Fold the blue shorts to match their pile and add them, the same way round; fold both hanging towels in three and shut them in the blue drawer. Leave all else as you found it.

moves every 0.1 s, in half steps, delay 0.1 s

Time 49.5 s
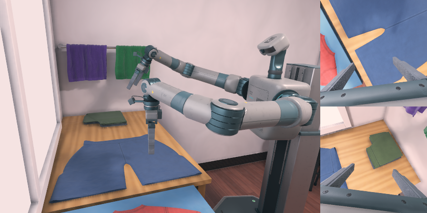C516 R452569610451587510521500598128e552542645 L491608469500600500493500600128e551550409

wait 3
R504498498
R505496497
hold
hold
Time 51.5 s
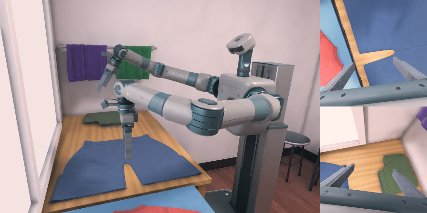C516 R402569588450587502504500600128e498542641 L465608456500600500476500597128e535550407

B533482523
B524487517
B514492510
hold
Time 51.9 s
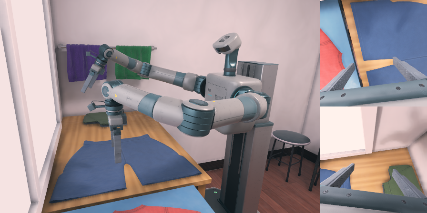C516 R384569578450587499497500600128e475542636 L456608450501600500470500595128e529550405

hold
hold
hold
hold
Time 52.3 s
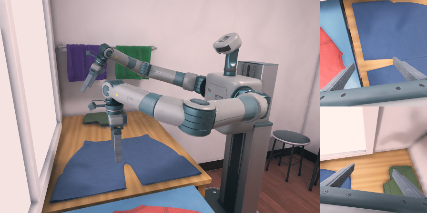C516 R385568577450586498497500600128e473542636 L456608449500600500470500595128e528550405

hold
hold
hold
hold
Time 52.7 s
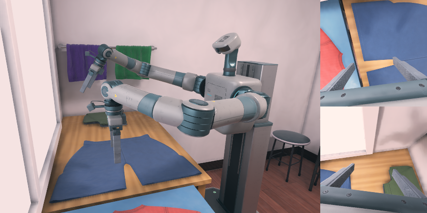C516 R384569577450587499497500600128e473542635 L456608450500600500470500595128e528550406

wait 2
R502494499 L502496499
R504484498e497488495 L503484501e496490505
R504466500e497472495 L503468501e496472505
R504448500e496454493 L503448501e496454505
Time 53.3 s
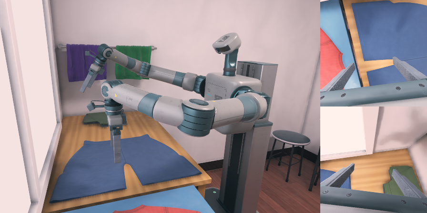C516 R384568577450587499497500600128e473542635 L456608449501600500470500595128e528550406

R504434500e498444492 L504436500e496444505
R502434499e497442490 L504434498e496444505
R502438499e497444490 L502438499e496446505
R502446499e496450493 L502446499e496452505
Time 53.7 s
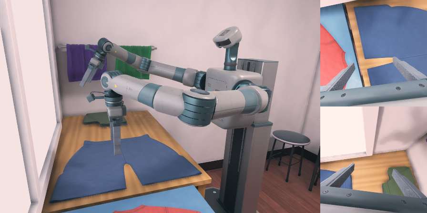C516 R384560577450586498497500600128e473533635 L456600450500600500470500595128e528541406

R502448499e497450495 L502450499e496452505
R504454498e496454497 L503458501e496456502
R504470500e496468497 L503472501e497468504
hold
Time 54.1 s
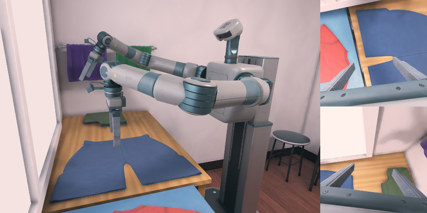C516 R384550577450586499497500600128e473524635 L456590449500600500470500595128e528533406

hold
hold
R502496499 L504496498
hold
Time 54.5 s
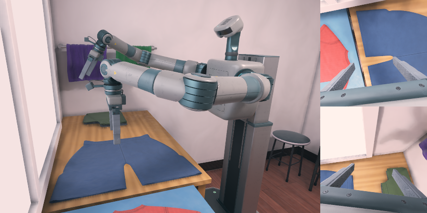C516 R384549577450587499497500600128e473522636 L456588450500600500470500595128e528530406

L504496498
R504494498 L502494499
R502484499e496488493 L502486499e496490505
R502468499e496472493 L503468501e496474505
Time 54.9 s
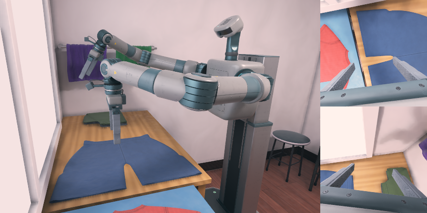C516 R384549577450586499497500600128e473522635 L456588449500600500470500595128e528530405

R504448500e496454493 L503450501e496456505
R504434500e498444492 L504436500e496446505
R504432500e497442490 L504434498e496444505
R502436499e497444490 L502436499e496446505
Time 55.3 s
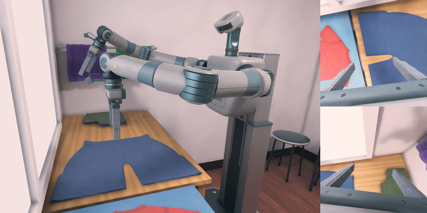C516 R384542577450586499497500600128e473516635 L456581450500600500470500595128e528524405

R502444499e496448493 L502444499e496448505
R502442499e496446493 L502442499e496446505
R504444500e497446495 L503446501e496448505
R504452500e498452496 L503454501e496454505
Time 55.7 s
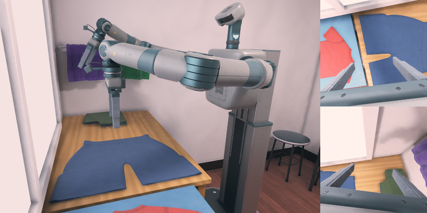C516 R384532577450587499497500600128e473506635 L456571449500600500470500595128e528514406

R504470500e498468496 L504472500e495470503
hold
hold
hold
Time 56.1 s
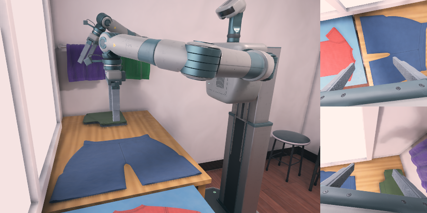C516 R384526578450586499497500600128e473500636 L456566450500600500470500595128e528508405

L502496499
hold
hold
R515510499499504498497 L513506502500506500497
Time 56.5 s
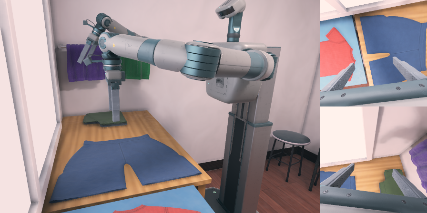C516 R384526577450586499497500600128e473500636 L456566449500600500470500595128e528508405

R528524497498510496492 L525516505500512500492
R545546494497516495500 L540528508500520500500
R557560492494520494494 L553536510500526500494
R570572492493524490500 L562546515500530500500
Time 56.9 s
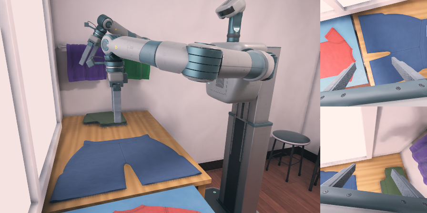C516 R387530577451587500502501600120e474501637 L459568450500600500475500597120e530509404

R578580493492528489494 L569552515500534500494
R579584492492530489500 L570554517500536500500
R579588492493530488494 L572554516502536499494
R581588491493528488500 L572554516502536499500
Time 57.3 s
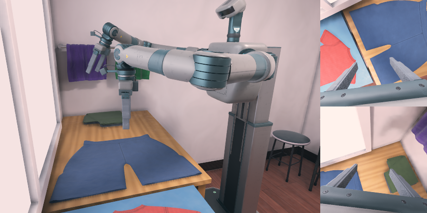C516 R398541576455589503515504599108e475507641 L468575452500600499491501600108e535514399

R581588491493528488493e499528503 L571554514502536499493e530528475
R581588491492530489500e503542510 L572556516500538500500
R581586491492530489494 L572554516500538500494
R582588493492530489500 L573556518500538500500
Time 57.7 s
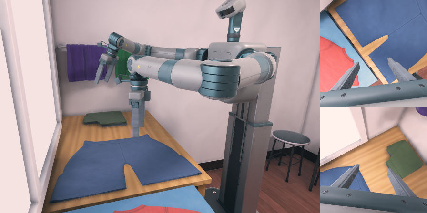C516 R412558574462592507534507594095e476513644 L480586455500600500515500599095e540519394

R581586491492528489494 L572554516502536499494
R581586491492528489500 L572554516502536499500
R581586491492528489494 L571554514500536500494
R581586491493530488500 L572556516500536500500
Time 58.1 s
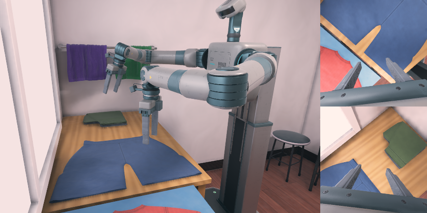C516 R424571573468595508548509587083e477521646 L491594457500600500533500594083e545525391

R581588491493530488494 L572556516500536500494
R580588489493530488500 L572554516499536498500
R582586488492530489494 L572554516499538498494
R582586488492530489500 L573554518502538499500e520528494
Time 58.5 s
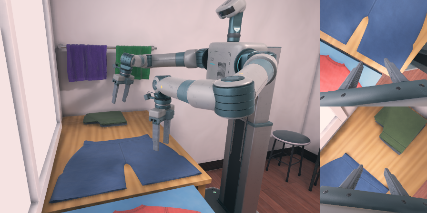C516 R438588571477597509564509576071e478529646 L504605460500600500555501584071e549530389

R583586490492528489494 L571554519502538499494
R581586491492528489500 L572554516502536499500
R580586489492528489493 L570554517500536500493
R580586489492530489500 L572556516500536500500
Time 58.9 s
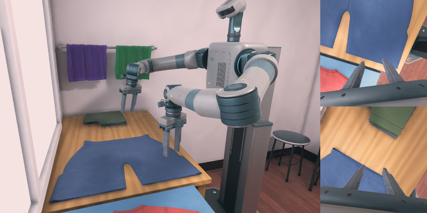C516 R452603569484598507577508563059e480538647 L516614463500600500572500570059e552535387

R580586489492530489494 L572556516500536500494
R580586489492530489500 L572556516500536500500
R580586489492528489495 L570554517500536500495
R578582488492528489500e519548501 L567552516500536500500
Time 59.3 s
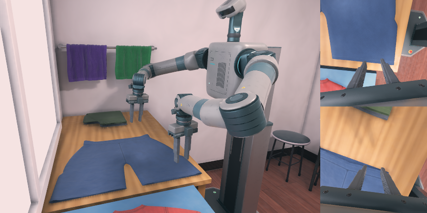C516 R465618567492600505587505549046e483547648 L527624465500600500585500553046e556542387

R571576489493526490500 L563548516500534500500
R559562491494522492500 L554540512500528500500
R546548494494516494500 L541530510500520500500
R529528496497510495500 L526518507500512500500
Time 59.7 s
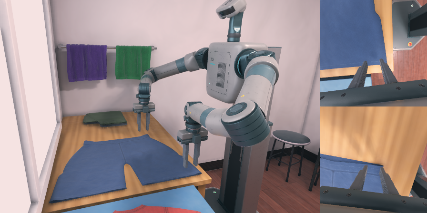C516 R476631565498600501594501535041e486555648 L538632468500600500593500536041e558548388

R515514499499506498497 L514508504500506500497
R504502500500502500500
R503500501
hold
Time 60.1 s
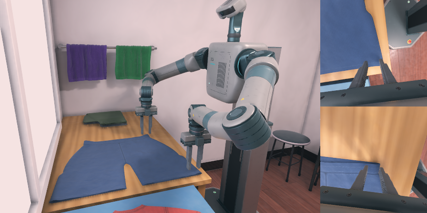C516 R480635564500600500595500530038e487557648 L541635469500600500595500530038e559551388

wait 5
R501498502 L503498501
hold
hold
L502498499
hold
L502498499
hold
R502502499 L503502501
R501510497 L504510503
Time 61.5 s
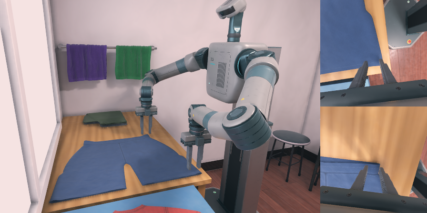C516 R480635565500600500595500530038e487557648 L541635469500600500595500531038e559550388

R502518495 L505518504
R501522493 L506524503e499508503
R501524493 L504524503
R500522491 L504524503
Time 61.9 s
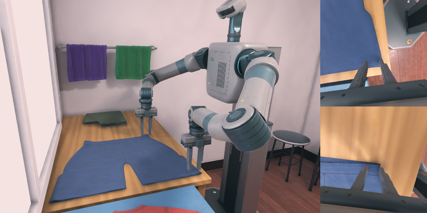C516 R480638564500600500595500530038e488559647 L541637469500600500595500531038e559552388

R501518493 L505520504
hold
R502504499
hold
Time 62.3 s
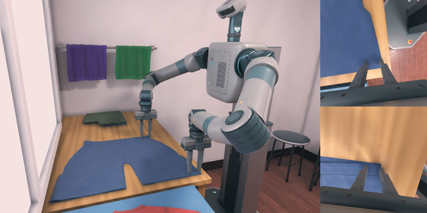C516 R480641563500600500595500530038e488560646 L542641469500600500595500531038e559554389

R503502501499500498500 L502500499502500499500
hold
hold
hold
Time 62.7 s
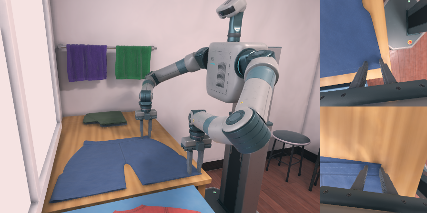C516 R480641563500600500595500530038e488560646 L542641469500600500595500531038e560553389

hold
hold
L501502502
L501504502
R503504501
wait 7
R502502499500500500495 L502504499500500500495
L500504500
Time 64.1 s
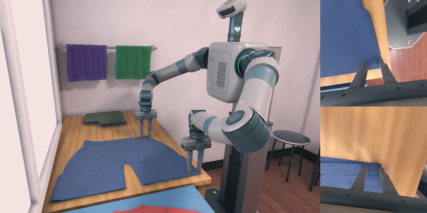C516 R480641563500600500595500530038e488560646 L542641469500600500595500531038e559554389

R500504500500500500495 L500502500500500500495
L499502498
R500504500502500499495 L499504498500500500495
R497502499 L497504499
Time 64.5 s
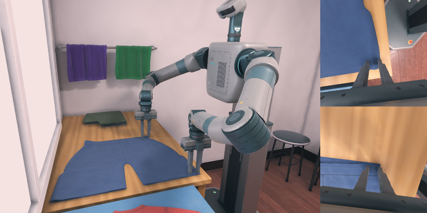C516 R479641563500600500595501530028e488560646 L541641469500600500595500531028e559554389

R497504499500500500495 L497504499500500500495
hold
R498504501500500500495 L496502497500500500494
R497502499
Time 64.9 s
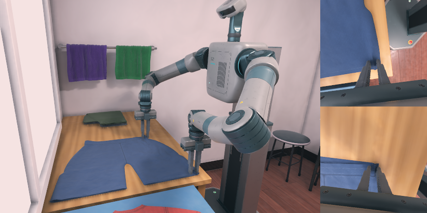C516 R479641562500600500595500530019e488560646 L541641469500600500595500531019e559553389

R498502501502500499495 L496504497500500500496
R497504499500500500500 L496504497
R498504501500500500497 L497504499500500500497
R496504500 L496504497
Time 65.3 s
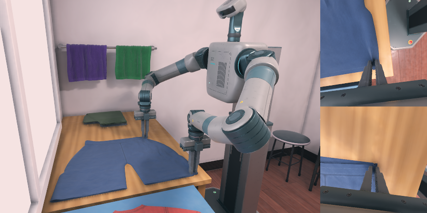C516 R478641562500600500595500531010e487560645 L541641469500600500595500531010e559553389

L497504499500500500495
R496502500 L496502497
L497504499
R497504499
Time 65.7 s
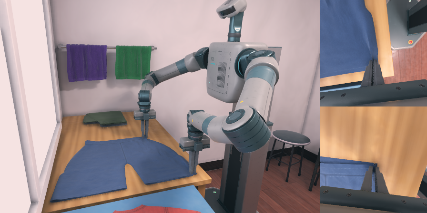C516 R478641562500600500595500531009e487560645 L540641469500600500595500530002e559553389

R498504501
L500502500
hold
L500504500
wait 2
R498496501 L497492499
R496488500 L495478498
R492476498 L491458496
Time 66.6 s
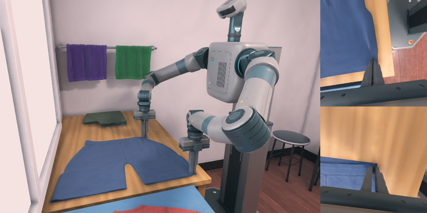C516 R478641562500600500595500531009e487560645 L540641469500600500595500531002e559553389

R490466498 L488442495
R489458497 L485430492
R489454497 L482424491
R486452494 L477422490
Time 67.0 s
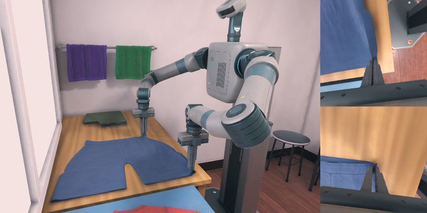C516 R476636561500600500595500531009e486558645 L537633468500600500595500531002e558548387

R484452495 L474422489
R483456493 L468426487
R480458492 L464428487
R475458491 L459430486
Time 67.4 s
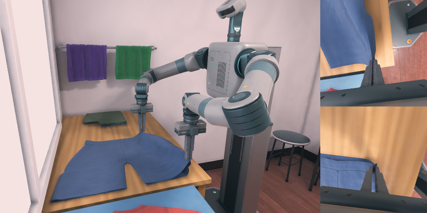C516 R473629560500600500595500531009e484555645 L533620466500600500595500531002e557539386

R474460489 L458432484e489444497
R471460488 L452436482e488446499
R472464490 L449440480
R468466490 L444442480
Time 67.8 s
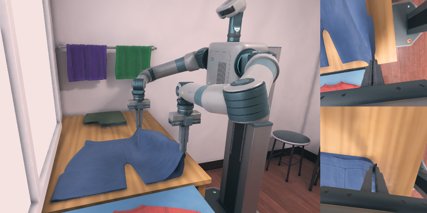C516 R469622559500600500595500531009e482552643 L525609463500600500595500530002e555530385

R467468488 L443446478
R464470487 L439448478
R464470487 L439452478498500501500
R461474487 L436456477
